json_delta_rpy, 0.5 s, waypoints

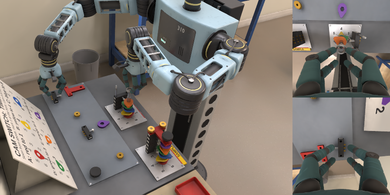R 526 -265 58, 0 1 -100, 98 -21 0, 29, tips 19 -23 131, 19 23 131, -19 23 131, -19 -23 131. L 297 -3 164, -1 0 -100, -10 -99 0, 21, tips 18 18 131, 19 -19 131, -19 -15 130, -19 15 130. Camera 853 699 887, -50 -56 -65, -79 60 9

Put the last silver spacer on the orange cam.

{"right": {"position": {"x": -0.9, "y": 0.2, "z": -24.4}, "rotation": {"roll": -0.4, "pitch": 0.2, "yaw": 0.0}, "grip": 0.22, "thumb": {"thumb_x": 0.0, "thumb_y": 1.1, "thumb_z": -0.5}, "index": {"index_x": 0.0, "index_y": -1.7, "index_z": 0.0}, "middle": {"middle_x": 0.0, "middle_y": -2.7, "middle_z": 0.3}, "ring": {"ring_x": 0.0, "ring_y": 2.7, "ring_z": 0.3}}, "left": {"position": {"x": -0.2, "y": -0.1, "z": -25.4}, "grip": 0.06, "thumb": {"thumb_x": 0.0, "thumb_y": -1.5, "thumb_z": -0.7}, "index": {"index_x": 0.0, "index_y": 3.2, "index_z": -0.7}, "middle": {"middle_x": 0.0, "middle_y": 0.1, "middle_z": 0.0}, "ring": {"ring_x": 0.0, "ring_y": 0.4, "ring_z": 0.1}}}
